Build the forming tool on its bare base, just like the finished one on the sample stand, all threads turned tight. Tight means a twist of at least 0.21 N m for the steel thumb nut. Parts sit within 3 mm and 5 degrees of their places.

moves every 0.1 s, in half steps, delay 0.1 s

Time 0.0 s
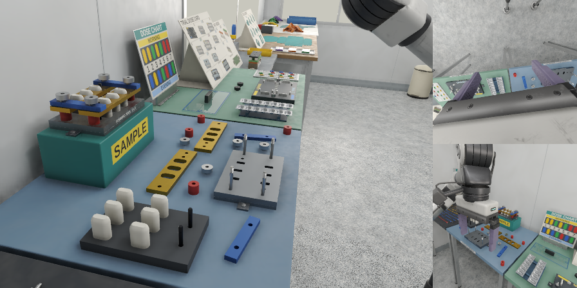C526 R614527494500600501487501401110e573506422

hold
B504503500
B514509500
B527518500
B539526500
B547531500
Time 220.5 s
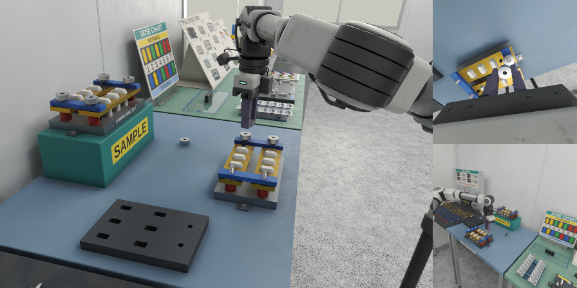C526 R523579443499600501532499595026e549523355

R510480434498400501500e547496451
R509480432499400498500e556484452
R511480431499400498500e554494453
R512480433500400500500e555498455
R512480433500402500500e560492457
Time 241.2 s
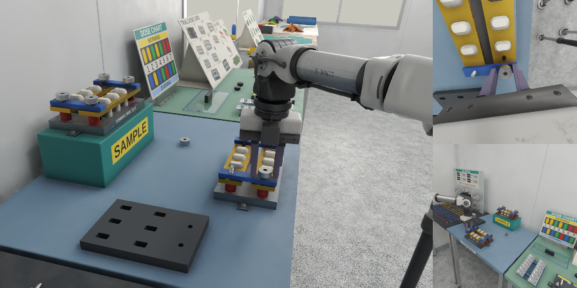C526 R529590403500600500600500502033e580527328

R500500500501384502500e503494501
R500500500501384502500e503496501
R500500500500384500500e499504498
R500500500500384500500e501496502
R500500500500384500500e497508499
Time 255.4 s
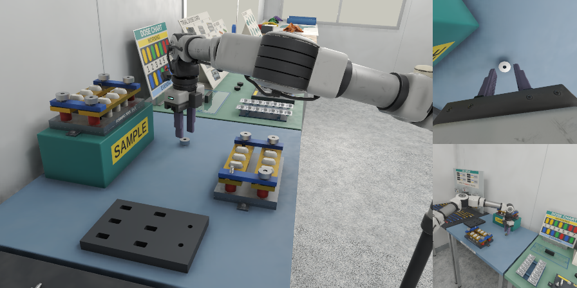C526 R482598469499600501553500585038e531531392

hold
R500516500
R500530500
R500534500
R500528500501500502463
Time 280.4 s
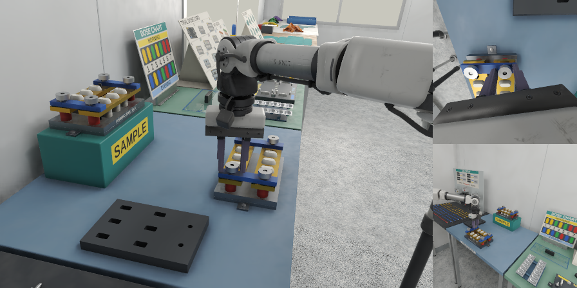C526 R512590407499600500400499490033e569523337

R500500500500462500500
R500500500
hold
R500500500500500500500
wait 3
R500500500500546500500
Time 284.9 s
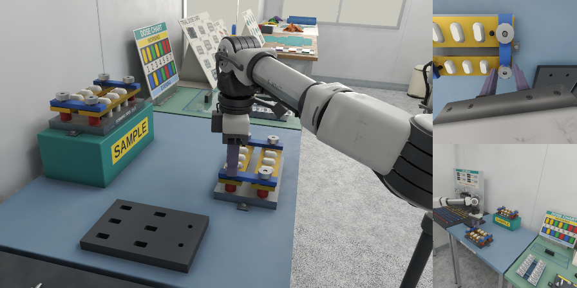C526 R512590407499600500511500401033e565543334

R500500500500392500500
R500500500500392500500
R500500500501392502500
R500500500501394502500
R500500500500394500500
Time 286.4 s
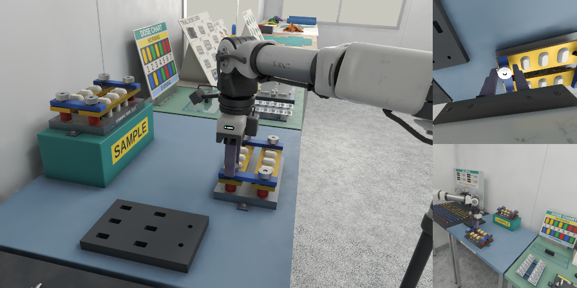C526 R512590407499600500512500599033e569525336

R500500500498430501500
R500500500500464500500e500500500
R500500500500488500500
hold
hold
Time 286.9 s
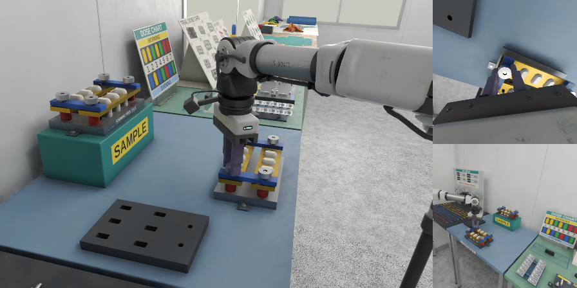C526 R512590407500600500460500592026e569524336

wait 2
R500500500500544500500
R500500500500588500500
R500500500500608500500
R500500500500608500500
R500500500502610499500
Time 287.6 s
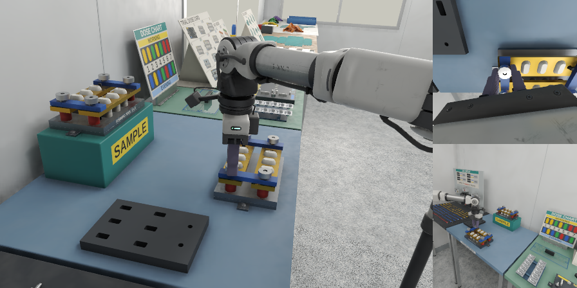C526 R512590407499600499509501600025e568527335

R500500500501610497500
R500500500499610498500
R498500501499610498500e494534494
R498500501501610497500
R500500500501610497500
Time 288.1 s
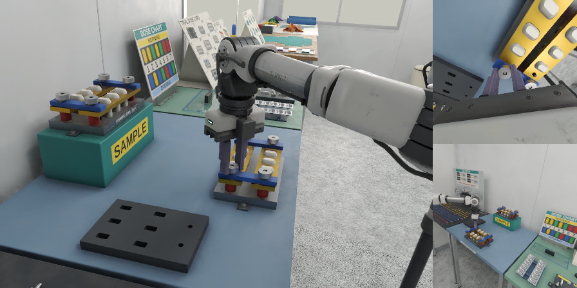C526 R512590407499600499588501548025e567535334

R500500500500608500500
R500500500500608500500
R498500501499610498500
R498500501499610498500
R498500501499610498500
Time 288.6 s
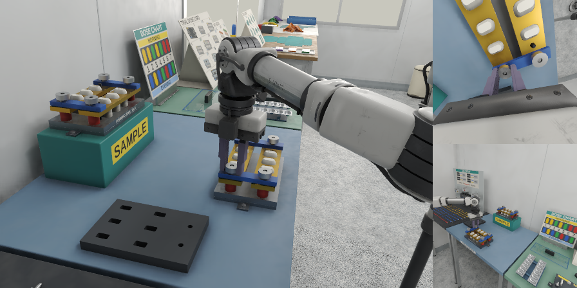C526 R512590407499600499588500453025e565542334

R498500501499610498500
R498500501499610498500
R498500501499604498500e499490503
R500500500500568500500
R501500502500528500500
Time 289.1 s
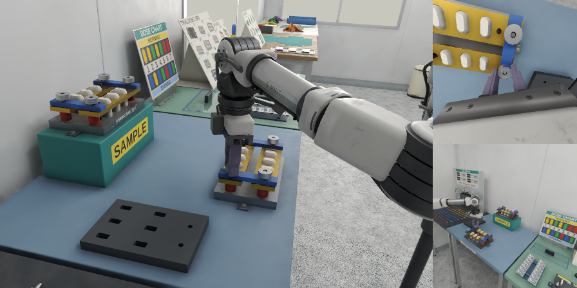C526 R512590407500600500512500401027e565544334

hold
hold
R501500502500502500511
hold
hold
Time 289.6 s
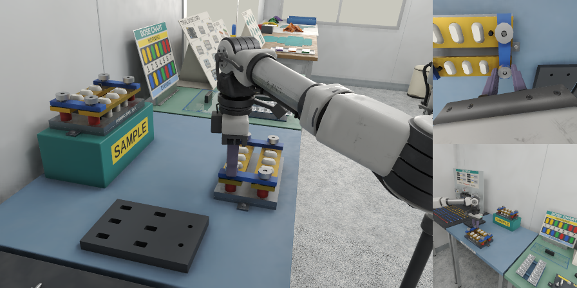C526 R512590407499600500500500400027e565544334

hold
R499496498
R499484498
R502464499
R503440503e501456508
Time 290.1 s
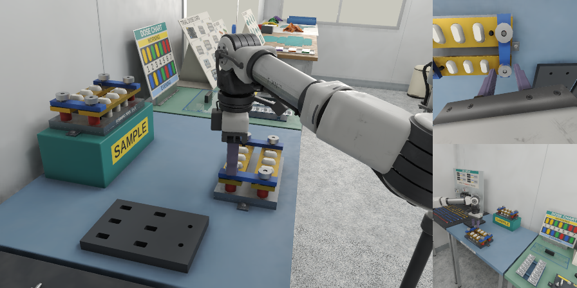C526 R512588407499600500500500400038e565543334

R504420507500500500522e508420512
R513412521e506416519
R526416536e499434523
R536424552
R540432559501500497500
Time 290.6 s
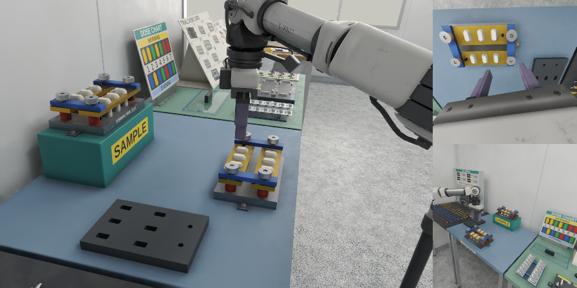C526 R516567413499600500499500400060e566527337

R539442557
R533452550
R524466536
R516480522
R508490510
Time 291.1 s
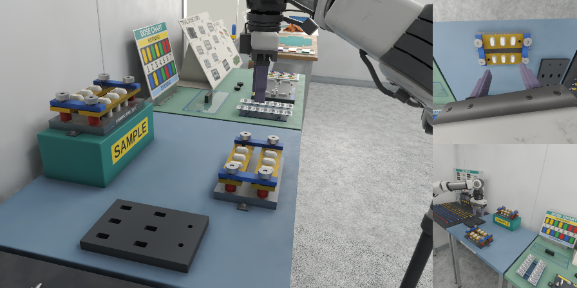C526 R525555425500600500499500400060e562517344

hold
hold
hold
hold
hold
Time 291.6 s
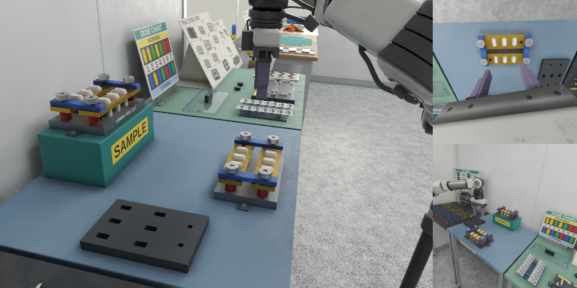C526 R526554426500600500499500400060e562517345

hold
hold
hold
hold
hold
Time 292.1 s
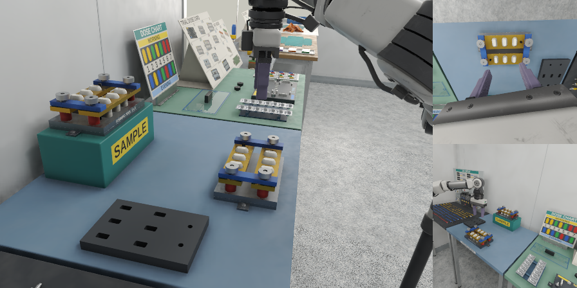C526 R526554426500600500499500400060e562517345

done
